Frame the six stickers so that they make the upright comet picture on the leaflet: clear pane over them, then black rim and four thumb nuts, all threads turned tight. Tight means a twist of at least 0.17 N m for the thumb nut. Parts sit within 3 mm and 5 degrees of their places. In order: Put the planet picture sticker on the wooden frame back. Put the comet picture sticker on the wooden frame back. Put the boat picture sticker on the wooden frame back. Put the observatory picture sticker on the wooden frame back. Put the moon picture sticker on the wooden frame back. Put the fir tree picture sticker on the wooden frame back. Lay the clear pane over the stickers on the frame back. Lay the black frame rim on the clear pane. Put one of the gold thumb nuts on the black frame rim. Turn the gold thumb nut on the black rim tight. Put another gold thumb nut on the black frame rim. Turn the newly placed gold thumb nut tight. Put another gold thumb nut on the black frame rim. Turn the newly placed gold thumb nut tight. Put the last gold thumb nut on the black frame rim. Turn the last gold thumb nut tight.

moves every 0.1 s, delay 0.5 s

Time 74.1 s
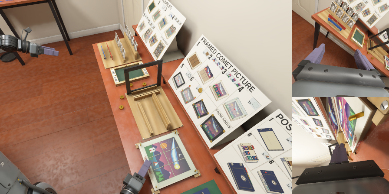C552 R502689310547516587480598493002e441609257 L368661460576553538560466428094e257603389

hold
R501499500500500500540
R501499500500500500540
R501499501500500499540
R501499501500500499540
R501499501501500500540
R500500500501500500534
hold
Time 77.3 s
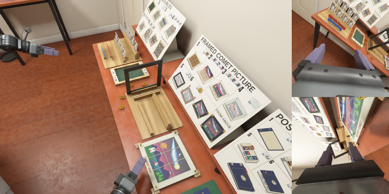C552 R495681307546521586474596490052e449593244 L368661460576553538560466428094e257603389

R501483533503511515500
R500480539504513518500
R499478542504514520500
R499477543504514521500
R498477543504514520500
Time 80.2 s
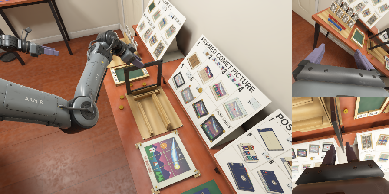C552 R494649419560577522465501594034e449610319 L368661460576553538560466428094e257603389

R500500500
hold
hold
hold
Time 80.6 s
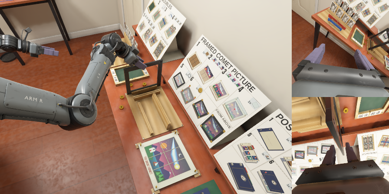C552 R496653421560577522465501594034e448610320 L368661460576553538560466428094e257603389

hold
hold
hold
R500500500500500500466
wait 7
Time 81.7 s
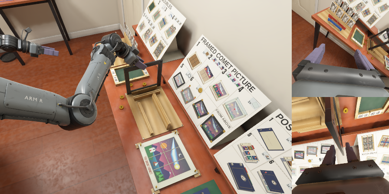C552 R496653421560577522465500594034e448610320 L368661460576553538560466428094e257603389

R500499500
R500496500
R500490499
R500482499
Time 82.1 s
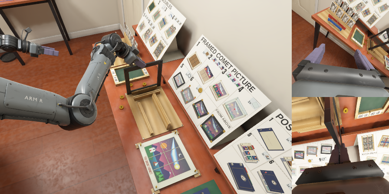C552 R496653421560577522465500594007e448610320 L368661460576553538560466428094e257603389

R499475496500499499500
R498469491499497499500
R498470484498494499500
R500476475497491498500
R503486467496488497500
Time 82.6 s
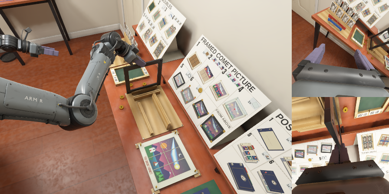C552 R496649420560577522465500594007e449610320 L368661460576553538560466428094e257603389

R506495461496486496500
R508500458495485495500
R508501457495484494500
R508501457495484495500
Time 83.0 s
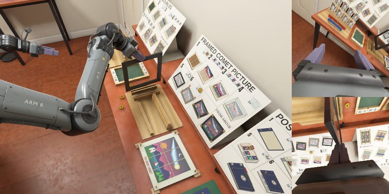C552 R495636413559576526456504590007e452610311 L368661460576553538560466428094e257603389

R508502457495484495500e458517471
R508502458495484495500
R509501458494485495500
R508503458494485495500
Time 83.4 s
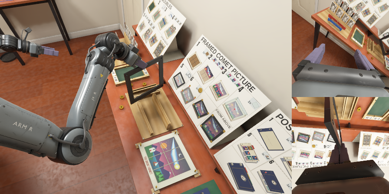C552 R499635395558574534437514577007e444617292 L368661460576553538560466428094e257603389

R508504458495486493500
R507507458496487492500
R507511459496487490500
R506513462497487488500
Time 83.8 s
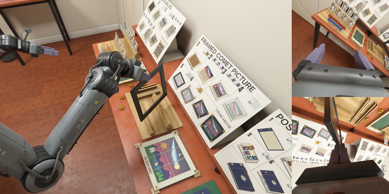C552 R502636376554573542422525557007e423625284 L368661460576553538560466428094e257603389

R506513463497488487500
R506513463497489487500
R506514464498489488500
R505514464498488488500e487488472
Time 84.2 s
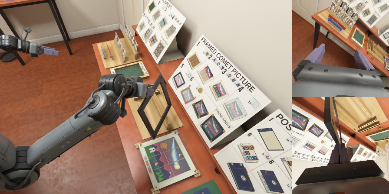C552 R505639358553569549416538538007e411626281 L368661460576553538560466428094e257603389

R505514463498488487500
R505515463497488487500
R505514463497488487500
R505513464498489487500
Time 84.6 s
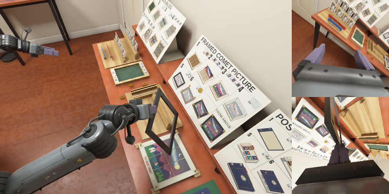C552 R507644344556561556419554522007e407623266 L368661460576553538560466428094e257603389

R504514466498489487500
R501517471499490487500
R497520479500491486500
R492523487502492485500
